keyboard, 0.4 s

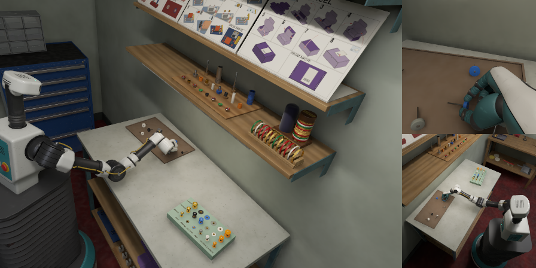R -79 1165 1502, -42 77 48, 74 -1 67, 4, tips 15 32 124, 16 59 125, 7 44 70, -10 41 63, -21 40 56. Base. Camera 1189, 7 57 82, 99 -13 0

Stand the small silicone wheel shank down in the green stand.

> d17 r51 s54 k7 e4 l2 x4
